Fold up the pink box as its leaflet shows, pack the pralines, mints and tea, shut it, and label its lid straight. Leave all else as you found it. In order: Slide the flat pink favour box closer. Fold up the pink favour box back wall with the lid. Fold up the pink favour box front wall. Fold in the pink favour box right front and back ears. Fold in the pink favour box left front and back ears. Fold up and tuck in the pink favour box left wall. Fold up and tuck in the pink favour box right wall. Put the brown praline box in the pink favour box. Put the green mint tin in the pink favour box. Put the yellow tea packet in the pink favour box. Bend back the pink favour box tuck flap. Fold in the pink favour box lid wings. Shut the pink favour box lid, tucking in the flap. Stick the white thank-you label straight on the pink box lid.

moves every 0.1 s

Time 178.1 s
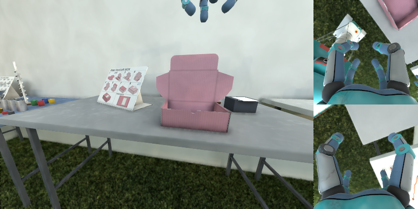C514 R658501302500600500598500520117t500435623i565500623m500565624r435500623e638464234 L523464305500600500516500599045t500529623i529500623m500470623r470500623e454430292 E510514

R500482500e498482501 L500482500e499482499
R500490499e499488501 L500489500e498488501
R500497499499500500500
hold
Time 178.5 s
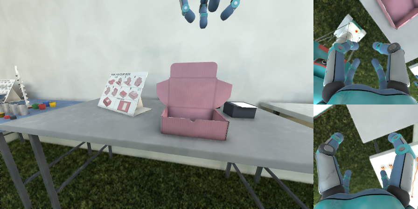C514 R658504302500600500598500521117t500435623i565500623m500565624r435500623e638465234 L523467305500600500516500599045t500529623i529500623m500470623r470500623e454432292 E510514

R500498500500500500500
hold
hold
R499498499 B500500498
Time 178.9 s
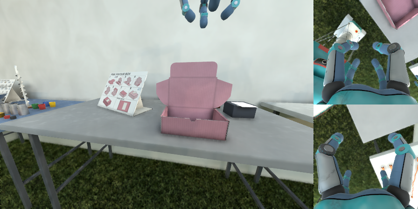C514 R658504302500600500598500520117t500435623i565500623m500565624r435500623e638465234 L523467305500600500516500599045t500529623i529500623m500470623r470500623e454431292 E510514

B500500489
B500500475
R501498497 B500499461
R502498496 L501498497 B500498450
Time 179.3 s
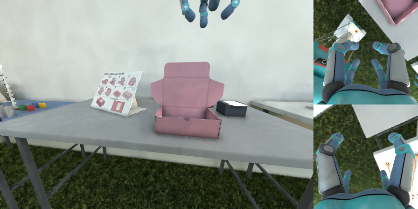C514 R658504302500600500598500521117t500435623i565500623m500565624r435500623e638465234 L523467305500600500516500599045t500529623i529500623m500470623r470500623e454431292 E510514

R501499498 L501499499 B500496441
B500495433
B500493428
B500490427
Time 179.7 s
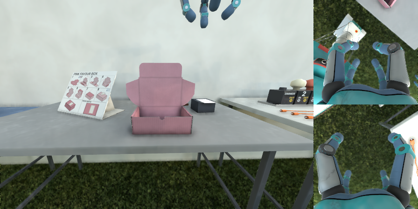C514 R658504302500600500598500521117t500435623i565500623m500565624r435500623e638465234 L523467305500600500516500599045t500529623i529500623m500470623r470500623e454432292 E510514

R500498499 B501487429
B501485432
L501499500 B501482438
B502480443
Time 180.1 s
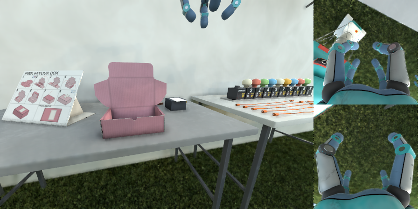C514 R658504301500600500598500521117t500435623i565500623m500565624r435500623e638465234 L523467305500600500516500599045t500529623i529500623m500470623r470500623e454432292 E510514

R501499500 B503478450
R501500501 L500499500 B504476465
B504474482
R498498501
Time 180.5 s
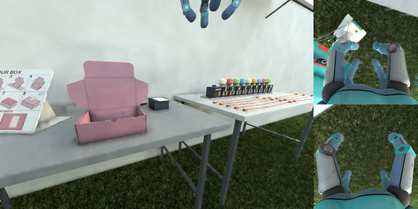C514 R659504302500600500598500521117t500435623i565500623m500565624r435500623e638465234 L523467305500600500516500599045t500529623i529500623m500470623r470500623e454431291 E510514

B508473502
L499498498 B518473502
R501500501 B529473512
B539474519
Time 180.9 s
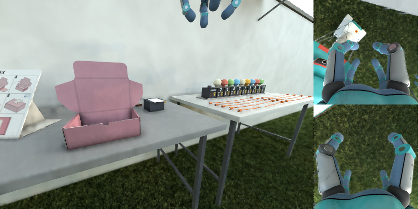C514 R658504302500600500598500520117t500435623i565500623m500565624r435500623e638465235 L523466305500600501516499599045t500529623i529500623m500470623r470500623e454432292 E510514

B548475521
R500498500 B555476521
B561477522
B566478522
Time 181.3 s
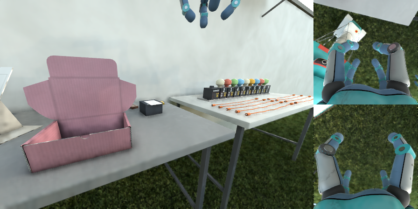C514 R658504302500600500598500520117t500435623i565500623m500565624r435500623e638465235 L523466305500600500516500599045t500529623i529500623m500470623r470500623e454432292 E510514

B569479522
B570480523
B569481523
B565482523
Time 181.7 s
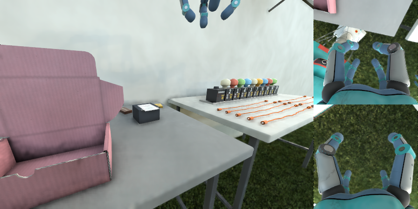C514 R658504302500600500598500521117t500435623i565500623m500565624r435500623e638465234 L523467305500600500516500599045t500529623i529500623m500470623r470500623e454431292 E510514

B560483523
B553484523
B545484524
B535485524
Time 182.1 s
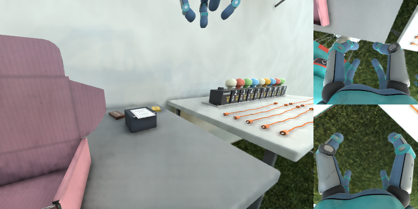C514 R658504302500600500598500521117t500435623i565500623m500565624r435500623e638465234 L523467305500600500516500599045t500529623i529500623m500470623r470500623e454431291 E510514

B524485524
L499498497
hold
hold
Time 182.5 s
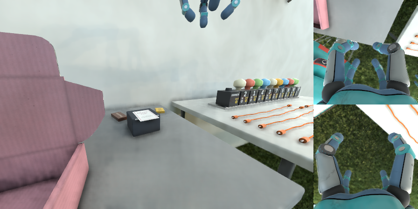C514 R658504302500600500598500521117t500435623i565500623m500565624r435500623e638465234 L523467305500600500516500599045t500529623i529500623m500470623r470500623e454431291 E510514

R501498497
hold
hold
hold
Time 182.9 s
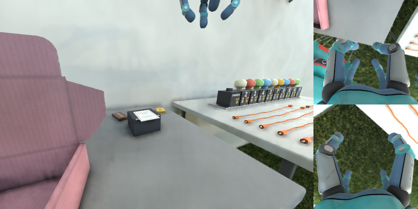C514 R658504302500600500598500521117t500435623i565500623m500565624r435500623e638465234 L523467305500600500516500599045t500529623i529500623m500470623r470500623e454431292 E510514

hold
B500500500
B500500503
B501500509
